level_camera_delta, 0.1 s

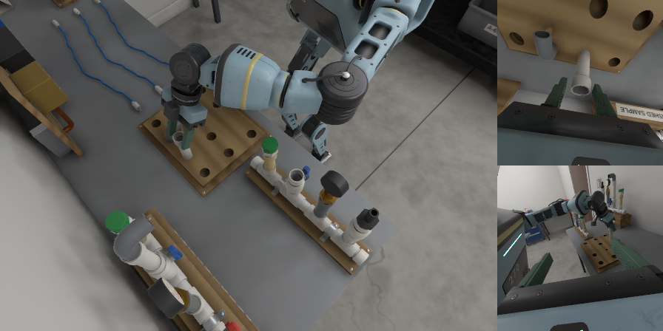R -219 490 871, 43 18 -88, -90 1 -44, 110. L -210 672 421, -32 90 -31, 69 -1 -73, 48. Base. Camera 1637, -4 89 45, 100 5 0

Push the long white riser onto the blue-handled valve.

R500500500 L498510498500500500500 B500500500
